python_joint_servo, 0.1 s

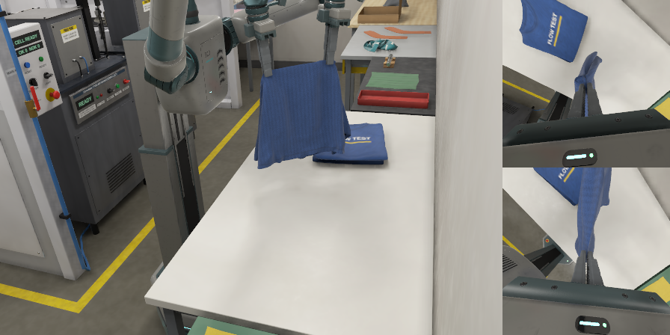R joints 153 31 -116 135 -46 63 43, 355 -107 1254, 8 7 -99, 64 -77 0, 4. L joints 108 21 -79 98 -65 101 -58, 523 30 1255, -9 -7 -99, 64 -77 -1, 7. Torso joints 771. Base. Camera 794 -1426 1687, -32 81 -49, 94 33 -7
right.servo_j([2.667, 0.547, -2.023, 2.357, -0.805, 1.095, 0.747])
right.gripper.move(0.004)
left.servo_j([1.882, 0.364, -1.374, 1.709, -1.136, 1.771, -1.004])
left.gripper.move(0.007)
torso.move(0.771)
base.move(0.000, 0.000, 0.000)

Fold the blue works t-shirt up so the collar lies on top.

right.gripper.move(0.000)
left.servo_j([1.883, 0.365, -1.373, 1.712, -1.138, 1.770, -1.004])
